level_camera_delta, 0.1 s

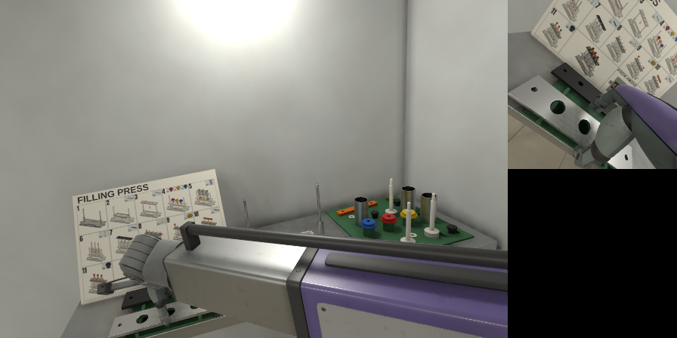R -268 466 531, 0 100 0, -20 0 98, 70, tips 15 5 122, 24 89 123, 6 91 123, -8 31 79, -18 32 70. Base. Camera 1366, -4 29 96, 99 14 0

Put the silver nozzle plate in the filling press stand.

R500513500t500500500i500500500r500500500l500500501 B500500500
